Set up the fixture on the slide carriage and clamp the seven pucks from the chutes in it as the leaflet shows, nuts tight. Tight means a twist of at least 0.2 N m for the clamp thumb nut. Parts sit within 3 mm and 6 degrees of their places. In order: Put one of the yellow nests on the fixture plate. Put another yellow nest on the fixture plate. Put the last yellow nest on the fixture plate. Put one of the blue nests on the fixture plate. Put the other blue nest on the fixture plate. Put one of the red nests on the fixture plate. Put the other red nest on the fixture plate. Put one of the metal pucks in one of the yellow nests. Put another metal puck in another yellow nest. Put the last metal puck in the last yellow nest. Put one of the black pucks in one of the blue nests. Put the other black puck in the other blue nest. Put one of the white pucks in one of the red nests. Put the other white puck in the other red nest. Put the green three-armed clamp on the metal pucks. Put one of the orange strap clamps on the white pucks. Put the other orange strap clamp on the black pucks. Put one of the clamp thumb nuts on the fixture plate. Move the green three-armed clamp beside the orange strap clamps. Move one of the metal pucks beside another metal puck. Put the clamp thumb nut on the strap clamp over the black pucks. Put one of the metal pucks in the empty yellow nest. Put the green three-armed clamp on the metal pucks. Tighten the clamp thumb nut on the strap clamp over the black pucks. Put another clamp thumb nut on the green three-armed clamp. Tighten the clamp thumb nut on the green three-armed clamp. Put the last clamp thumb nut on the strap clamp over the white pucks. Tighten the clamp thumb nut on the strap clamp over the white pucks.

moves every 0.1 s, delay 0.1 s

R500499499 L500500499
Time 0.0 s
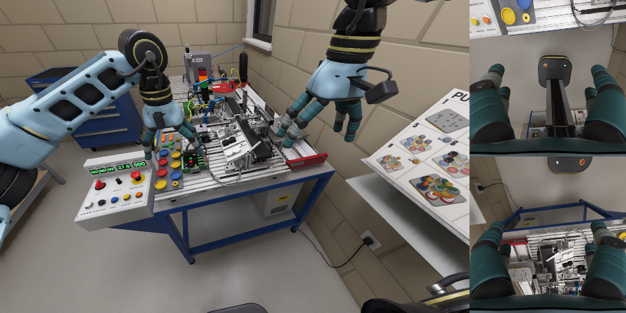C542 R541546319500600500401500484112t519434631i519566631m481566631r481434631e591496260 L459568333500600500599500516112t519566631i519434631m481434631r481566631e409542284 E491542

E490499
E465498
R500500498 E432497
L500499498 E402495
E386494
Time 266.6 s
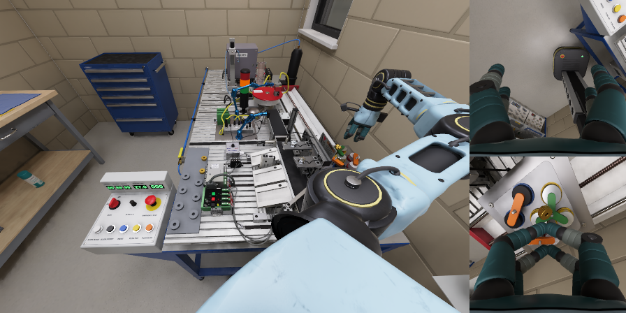C546 R621605377499600499549502587000t518493627i519503625m481505627r481495627e600548304 L389567233500600500570500572112t519566631i519434631m481434631r481566631e394541163 E454546

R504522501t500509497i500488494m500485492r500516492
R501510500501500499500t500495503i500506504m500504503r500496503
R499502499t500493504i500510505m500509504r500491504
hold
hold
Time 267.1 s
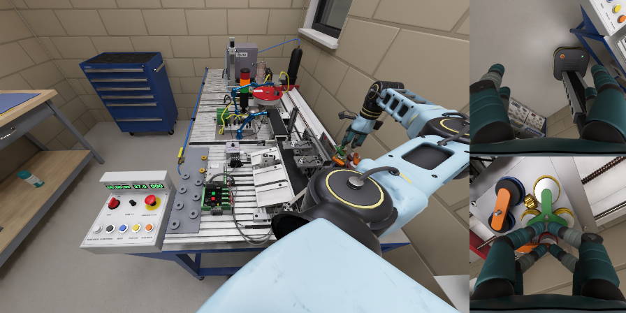C546 R622611378500600499548501588007t518487631i519511630m481511630r481489630e600550305 L389567234500600500569500572112t519566631i519434631m481434631r481566631e394541163 E454546

R499499498500506500500t500496500i500505501m500505501r500495501
R497498498500512500500t500490500i500511501m500510501r500490501
R496497498500517500500
R495497498500521500500i500507500
R494497497500523500500
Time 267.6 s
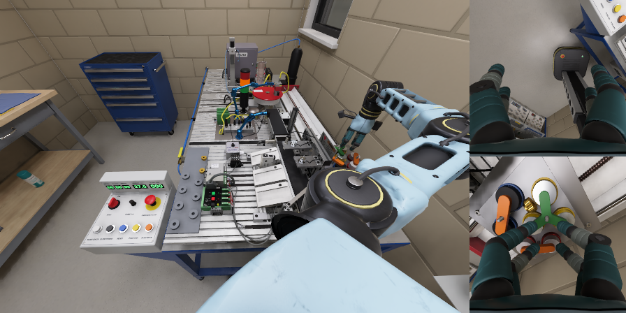C546 R621610377500600499562501578029t518477631i519522631m481522631r481478631e600549304 L389567234500600500570500572112t519566631i519434631m481434631r481566631e394541163 E454546

R494497497500524500500
R494496497500524500500
R494496498500523500500
R494497498500523500500e501501496
R494497497500524500500
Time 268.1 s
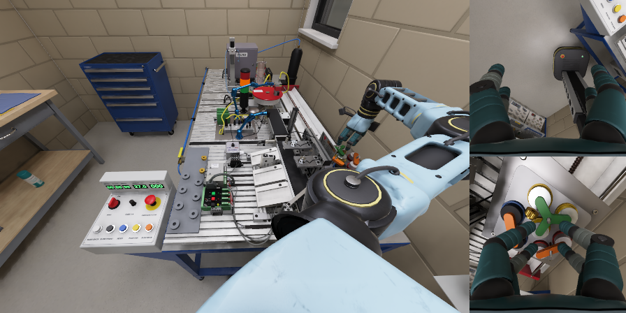C546 R618609377500600499585501552030t518477631i519523631m481523631r481477632e601548303 L389567234500600500570500572112t519566631i519434631m481434631r481566631e394541163 E454546

R494497497500524500500
R494497497500524500500
R494497497500524500500
R494497497500523499500
R495497498500521499500
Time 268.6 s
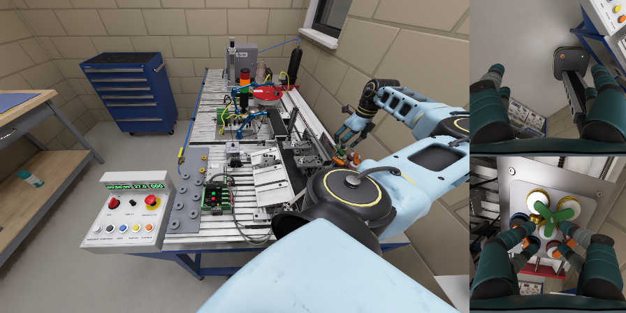C546 R616608376500600499598500519030t518477631i519523631m481523631r481477632e601547302 L389567234500600500570500572112t519566631i519434631m481434631r481566631e394541163 E454546

R495497498500518500500
hold
R499498498500506500500
hold
R500499499
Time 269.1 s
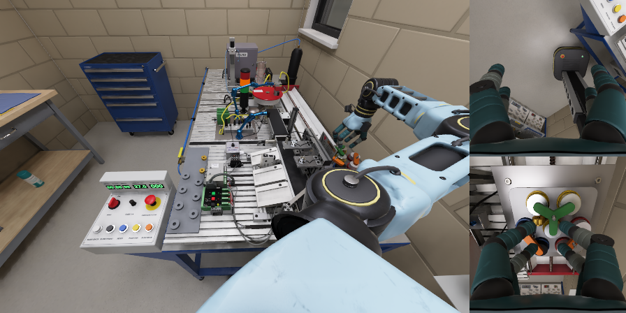C546 R614608376500600499600500503030t518477631i519523631m481523631r481477632e601546301 L389567234500600500570500572112t519566631i519434631m481434631r481566631e394541163 E454546

hold
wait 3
R499499497
hold
hold
hold
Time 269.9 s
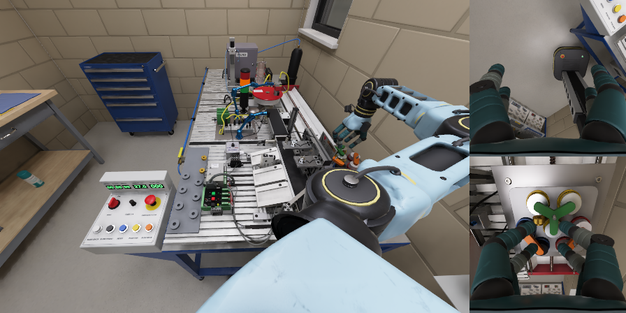C546 R614608376500600499600500503030t518477631i519523631m481523631r481477632e601546301 L389567234500600500570500572112t519566631i519434631m481434631r481566631e394541163 E454546

hold
Rt500498501i500502501m500502500r500498500
Rt500488503i500513503m500513503r500487503
Rt500473503i500528503m500528503r500472503
Rt500467500i500537500m500537500r500463500
Rt500470497i500532497m500532497r500468497
hold
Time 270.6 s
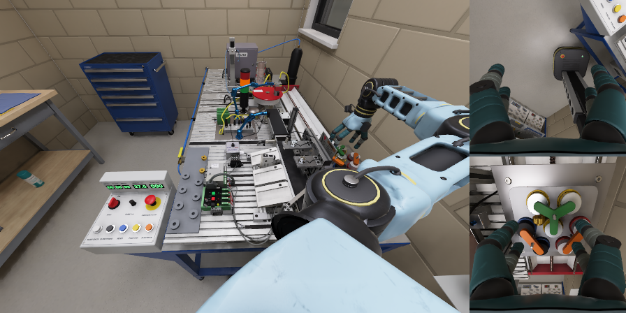C546 R614608376500600499600500503098t518443633i519556633m481556634r481443634e601546301 L389567234500600500570500572112t519566631i519434631m481434631r481566631e394541163 E454546

Rt500491498
Ri500504499
hold
Rt500512500i500488500m500489500r500511500
hold
Rt500511500i500489500m500489500r500511500
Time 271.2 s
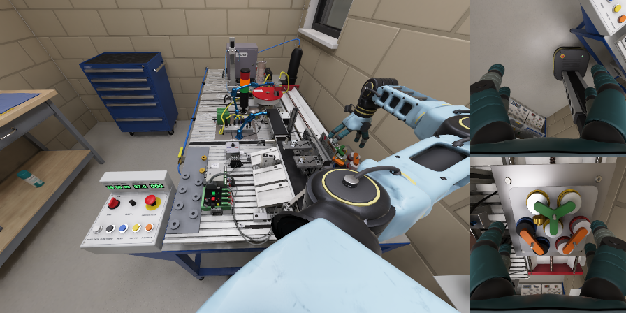C546 R614608376500600499600500503104t518440632i519560632m481560632r481439632e601546301 L389567234500600500570500572112t519566631i519434631m481434631r481566631e394541163 E454546

Rt500510499i500490499m500490499r500510499
Rt500511500i500489500m500490500r500510500
Rt500511500i500489500m500489500r500510500
Rt500512500i500488500m500489500r500511500
Rt500512500i500489500m500489500r500510500
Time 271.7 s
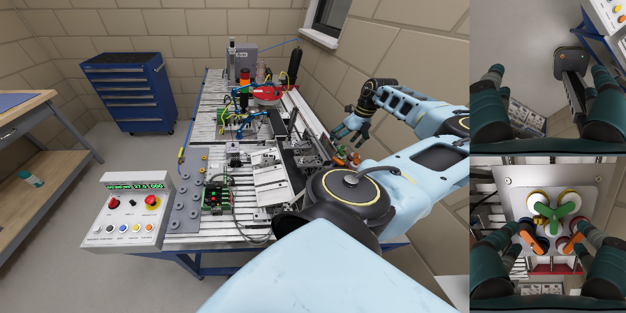C546 R614608376500600499600500503071t518457631i519544631m481545632r481455632e601546301 L389567234500600500570500572112t519566631i519434631m481434631r481566631e394541163 E454546

Rt500512500i500489500m500489500r500510500
Rt500512500i500488500m500489500r500511500
Rt500511500i500488500m500488500r500511500
Rt500505500i500493500m500489500r500512500
Rt500503500i500494500m500494500r500506500
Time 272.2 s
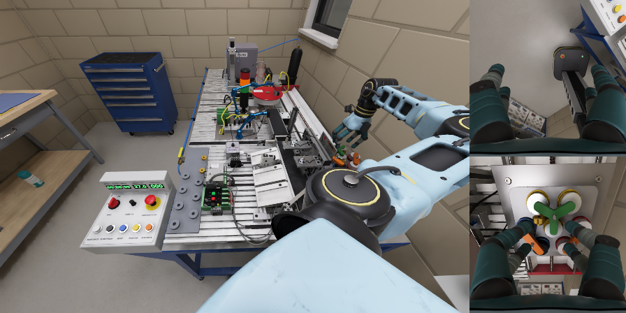C546 R614608376500600499600500503036t518475631i519528631m481529632r481470632e601546301 L389567234500600500570500572112t519566631i519434631m481434631r481566631e394541163 E454546

Ri500498499m500498499r500503499
Rt500505499i500493498m500494498r500506498
Rt500501500i500498500m500498500r500503500
Rr500502500
hold
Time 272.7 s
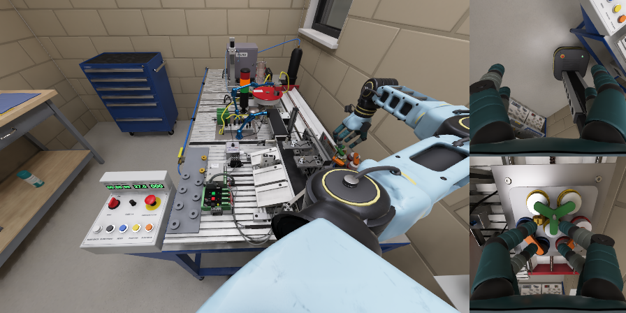C546 R614608376500600499600500503028t518478631i519522631m481522631r481478631e601546301 L389567234500600500570500572112t519566631i519434631m481434631r481566631e394541163 E454546

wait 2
Rt500497501i500502501m500502501r500498501
Rt500487503i500512503m500512503r500487503
Rt500474503i500528503m500524503r500474503
Rt500465500i500533500m500536500r500463500
Rt500469497i500532497m500533497
Ri500521496r500479496
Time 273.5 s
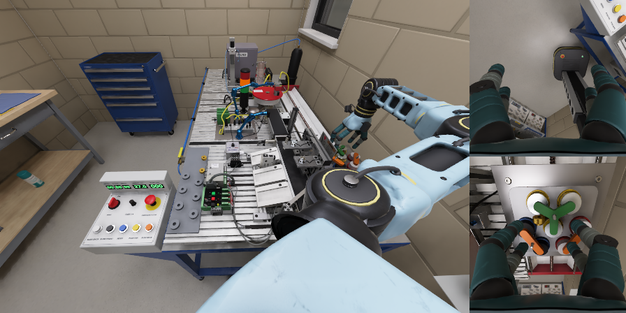C546 R614608376500600499600500503087t518447634i519550634m481550635r481450634e601546301 L389567234500600500570500572112t519566631i519434631m481434631r481566631e394541163 E454546

Rr500489497
hold
hold
R500500500501495500500t500511500i500488500m500489500r500512500
R500502501501490500500t500512500r500512500
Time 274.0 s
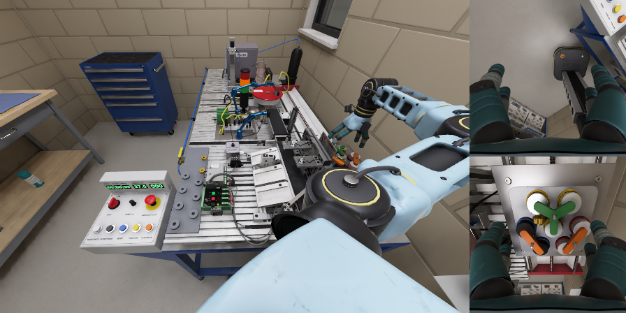C546 R614608376500600499600500503112t518435631i519565631m481565631r481435631e601546301 L389567234500600500570500572112t519566631i519434631m481434631r481566631e394541163 E454546

R500503501500485500500t500510500i500488500m500489500r500511500
R501504502500482500500t500510499i500489499m500490499r500510499e499505503
R501504502500480500500t500510500i500489500m500490500r500511500e499505503
R501504503500480500500t500510500i500489500m500490500r500511500e499506505
R501505503500480500500t500511500i500488500m500489500r500512500
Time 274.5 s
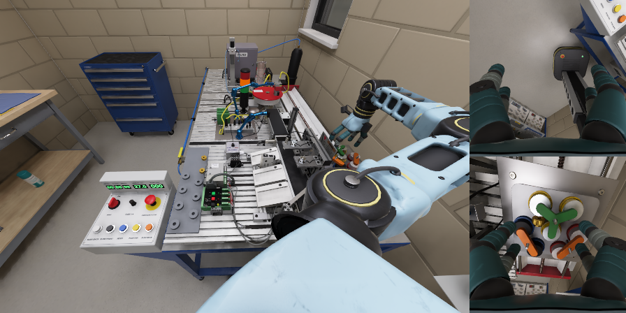C546 R614609377500600499597500526077t518453631i519546631m481548631r481453631e601548302 L389567234500600500570500572112t519566631i519434631m481434631r481566631e394541163 E454546

R501505502500480500500t500511500i500488500m500489500r500512500
R501504502500482500500t500511500i500488500m500489500r500512500
R501503501500485500500t500512500i500488500m500489500r500512500
R501501501500490500500t500512500i500488500m500488500r500512500
Rt500506500i500495500m500489500r500505500
